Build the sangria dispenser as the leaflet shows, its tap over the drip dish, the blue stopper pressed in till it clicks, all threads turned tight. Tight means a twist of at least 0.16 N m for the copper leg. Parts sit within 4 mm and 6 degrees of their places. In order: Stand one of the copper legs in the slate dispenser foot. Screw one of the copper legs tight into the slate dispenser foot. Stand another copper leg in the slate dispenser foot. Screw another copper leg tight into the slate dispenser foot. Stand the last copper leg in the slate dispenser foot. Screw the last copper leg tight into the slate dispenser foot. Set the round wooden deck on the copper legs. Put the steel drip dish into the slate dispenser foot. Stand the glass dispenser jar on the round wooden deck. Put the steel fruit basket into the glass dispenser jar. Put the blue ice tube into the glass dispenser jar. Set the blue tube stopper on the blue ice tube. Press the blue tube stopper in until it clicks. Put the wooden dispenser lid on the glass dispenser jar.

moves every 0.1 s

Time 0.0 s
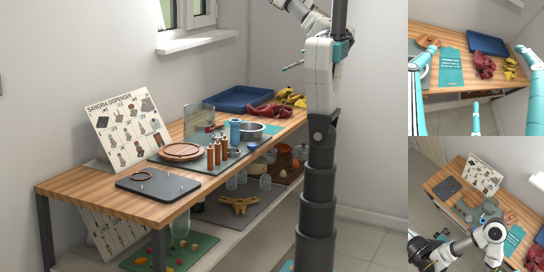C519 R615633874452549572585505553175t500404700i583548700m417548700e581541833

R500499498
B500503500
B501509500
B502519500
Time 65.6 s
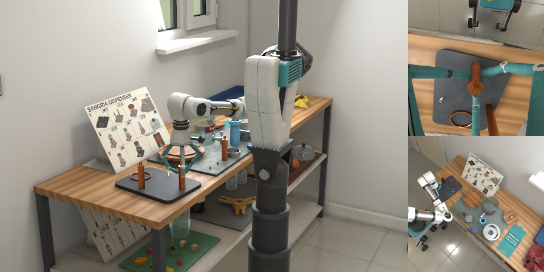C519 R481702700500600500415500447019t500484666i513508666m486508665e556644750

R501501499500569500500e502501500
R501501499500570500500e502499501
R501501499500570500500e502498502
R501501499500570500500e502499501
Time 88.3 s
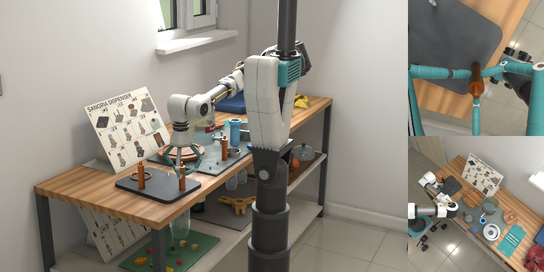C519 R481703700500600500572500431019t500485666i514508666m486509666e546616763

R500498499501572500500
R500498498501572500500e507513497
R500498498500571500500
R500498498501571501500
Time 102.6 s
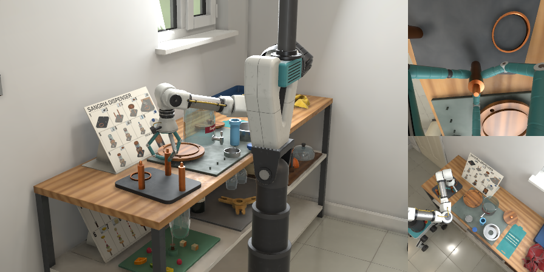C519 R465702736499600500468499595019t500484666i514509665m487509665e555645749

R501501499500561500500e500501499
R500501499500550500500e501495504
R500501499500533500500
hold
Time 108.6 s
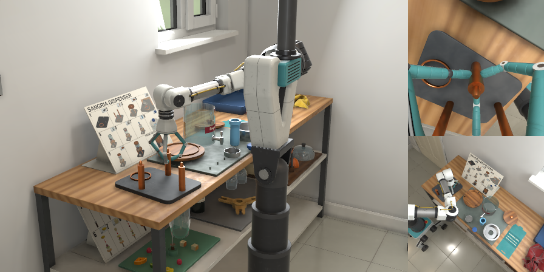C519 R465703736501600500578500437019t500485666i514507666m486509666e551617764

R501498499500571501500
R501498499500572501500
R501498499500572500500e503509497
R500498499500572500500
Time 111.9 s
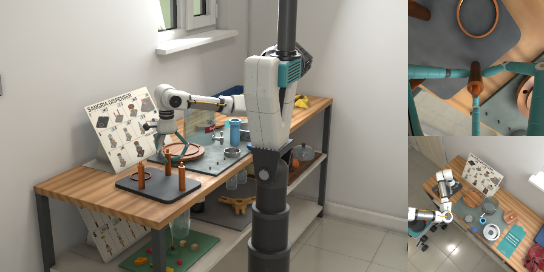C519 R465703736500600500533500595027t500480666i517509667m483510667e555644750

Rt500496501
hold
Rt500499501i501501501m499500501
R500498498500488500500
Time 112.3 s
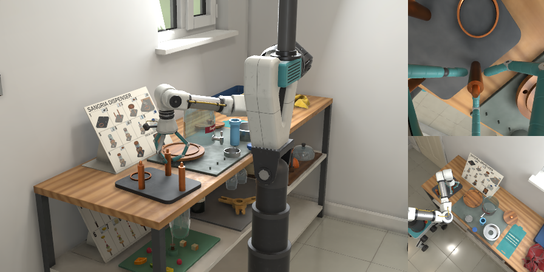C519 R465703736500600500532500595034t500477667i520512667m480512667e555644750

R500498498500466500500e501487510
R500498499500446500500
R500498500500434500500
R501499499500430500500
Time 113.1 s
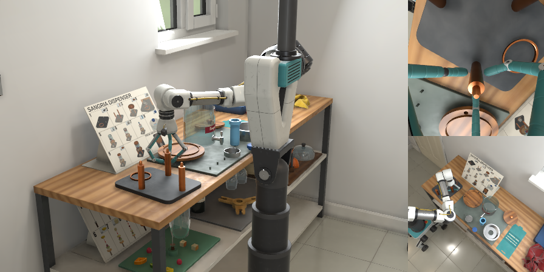C519 R465703736500600500412500547034t500477667i520512668m480511668e554634757

R500498499500429500500
R501499499500429500500
R501499499500428500500
R501498499500428500500
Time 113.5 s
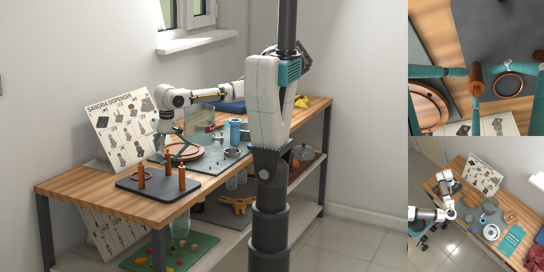C519 R465703736500600500405500468034t500477667i520512668m480511668e554628760

R500498498500428500500
R500498498500429500500
R500499499500429500500
R500499499500429500500e498484507
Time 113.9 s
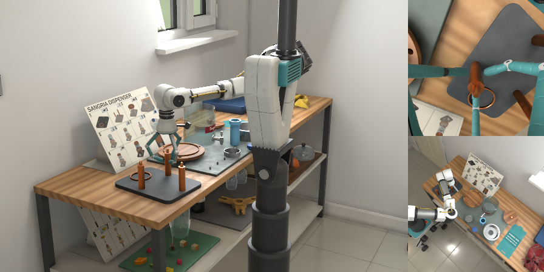C519 R465703736500600500459500409034t500477667i520512668m480511668e553624761

R501499499501428500500
R501498499501428500500
R501498499500428500500
R500499498500428500500
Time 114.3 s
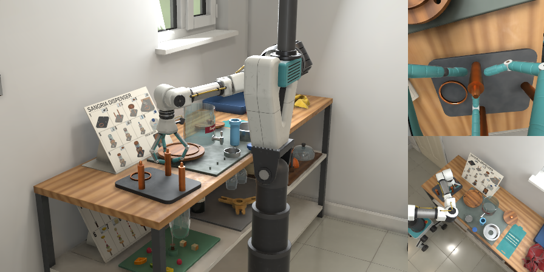C519 R465702736500600500539500408034t500477667i520512668m480511668e552620763

R500499498500428500500
R500499498500433500500
R500498499500442500500
R501499499500458500500
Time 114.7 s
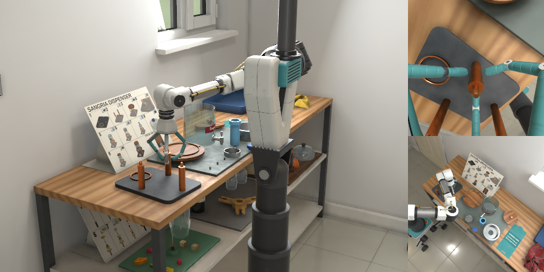C519 R465703736500600500591500458034t500477667i520512668m480511668e551617764

R501498499500476500500
R501499499
hold
hold
hold
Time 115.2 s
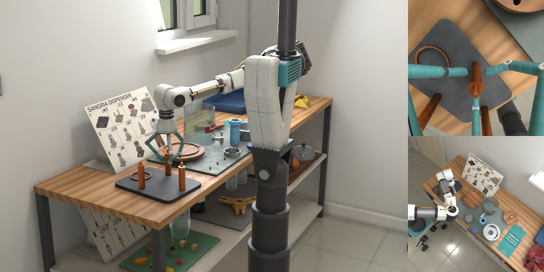C519 R465703736500600500596500471034t500477667i520512668m480511668e551616764

Rt500503500i498498500m503499500
Rt500505500i496497500m505498500
Rt500505500i496497500m505497500
Rt500505500i495498500m504497500
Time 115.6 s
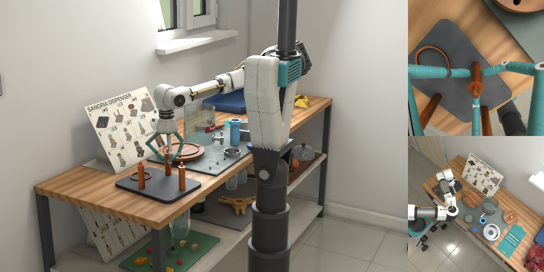C519 R465703736500600500596500471024t500482667i516509668m484509668e551616764

Rt500505500i495498500m500499500
Rt500504497i495497497m506497496
Rt500508494i490494493m512493492
Rt500510493i488493491m514492491
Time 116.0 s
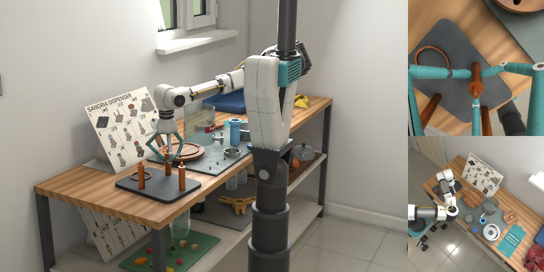C519 R465703736500600500596500471020t500484666i514508667m485508667e551616764

R500498498501503500500
R500498498501522500500m514492492
R500498498501544500500i488493493e502504499
R501498499500562501500m513491493
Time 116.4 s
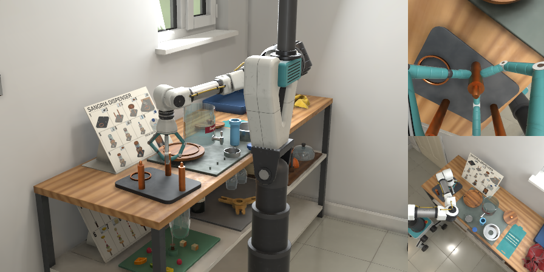C519 R465703736500600500583500445019t500484666i515507666m487509666e551617764

R501498499500569501500
R500498499500571500500t500512493i484493491m514490491
R500498499500571500500t500513492i482492489m516488490
R500498499500572500500t500515491i480491488m518487488
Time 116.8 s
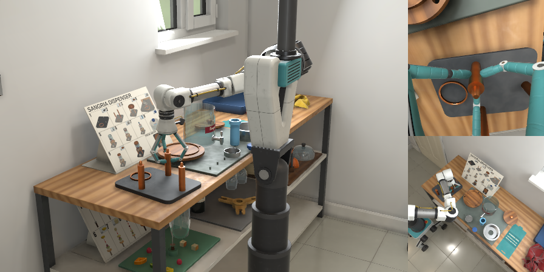C519 R465703736500600500518500402019t500485666i515507666m487509666e552620763

R500498499501572500500e503509497
R500498499501572500500
R500497499501572500500i480492488
R501497499500572500500
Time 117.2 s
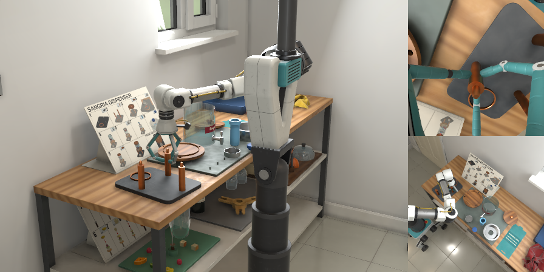C519 R465703736500600500440500420019t500485666i515507666m487509666e553624762

R501498499500572500500
R501498499500571500500
R500497499500571500500
R500497499500572500500e502512494
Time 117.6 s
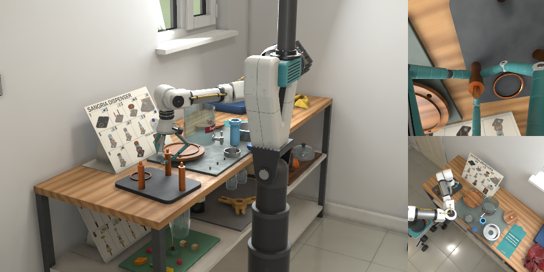C519 R465703736500600500401500489019t500485665i515507666m487509666e554629759

R500498499500572500500
R501497499501572500500t500514492m517486489
R501497499500572500500
R500497499500572500500
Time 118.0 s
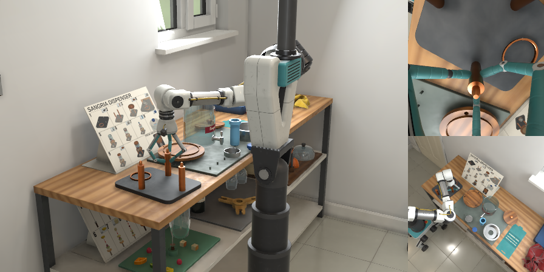C519 R465703736500600500424500565019t500485666i515507667m487509667e555634757

R501498499500572500500e501515491
R501498499500571500500
R501497499500570500500i480493488m516486489
R501497499500563500500
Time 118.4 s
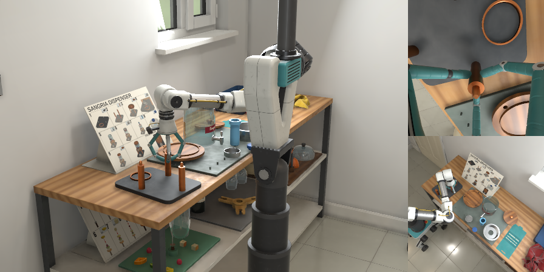C519 R465703736500600500495500600019t500485666i514507667m486509667e555639753

R501498499500552500500
R501498499500533500500
R501497499500517500500t500512493i482495489m515487490
Rt500509495i485497492m511489493
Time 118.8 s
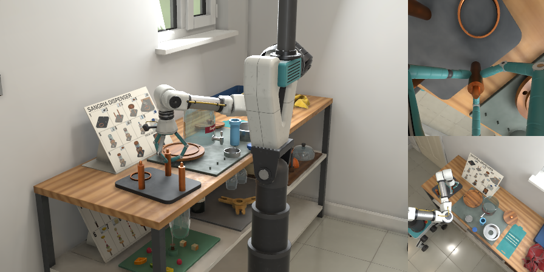C519 R465703736500600500532499595019t500484666i514507666m486508667e555644750

Rt500511494i483496490m513489491
Rt500513493i481494489m516488490
Rt500515491i480492487m518487488
Rt500508496i489496494m510493495
Rt500499500i500500501m501500500
Ri501501500m499500500
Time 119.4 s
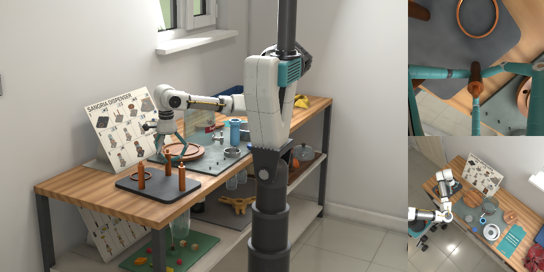C519 R465703736501600501533499594021t500482666i514508667m485508668e554644750

Rt500499500i501501500m498501500
Rt500499499i501501499
Rt500498499i502501499m498501499
Rt500495500i504503500m496503500
Rt500495501
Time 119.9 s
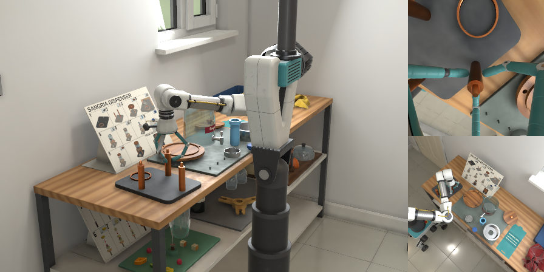C519 R465703736500600500532500595031t500478666i518511667m481511667e555644750

Rt500498502i503502501
Rt500500501
R500499498500488500500
R500499498500466500500
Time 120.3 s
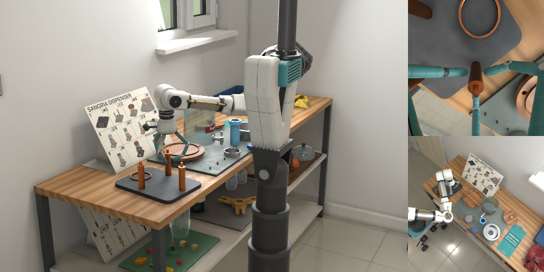C519 R465703736500600500526500596034t500477667i520512667m480512667e555643750

R500499499500446500500e501482514
R500499499500434500500
R501499499500430500500
R501499499500429500500
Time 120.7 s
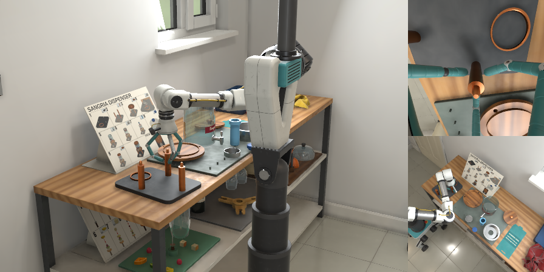C519 R465703736500600501455499589034t500477667i520512668m480512667e554638754

R501498499500428500500
R500498499499428500500
R500499499500428500500
R500499499500429500500e499481510
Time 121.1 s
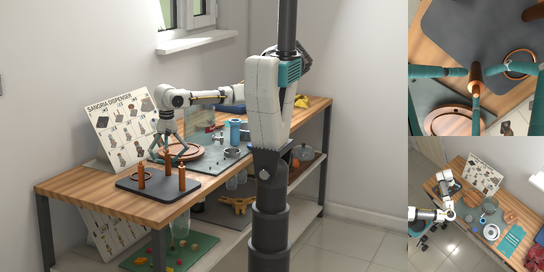C519 R465703736500600500404500528034t500477667i520512668m480512667e554632758

R501499498500429500500
R501498499500429499500
R501498499500428500500
R500499499500428500500
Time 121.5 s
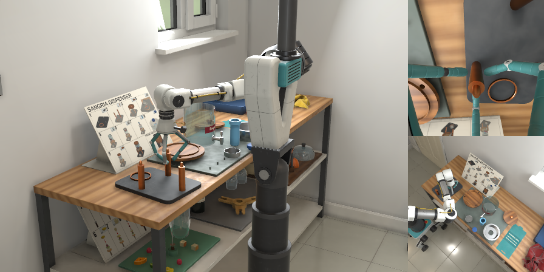C519 R465703736500600500414500449034t500477667i520512668m480512667e553627760

R500499498500428500500
R500498498500428500500
R501499499500428500500
R500498499500429500500
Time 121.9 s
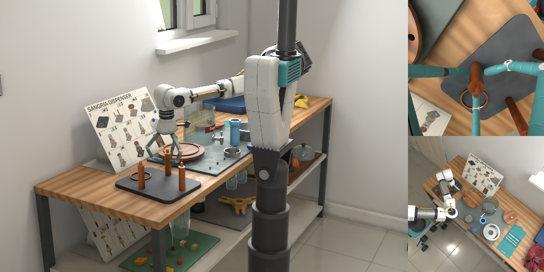C519 R465703736500600500479500402034t500477667i520512668m480512667e553623762

R501499499500429500500e498486505
R500498499501429500500
R500499498500428500500
R500499498500428500500
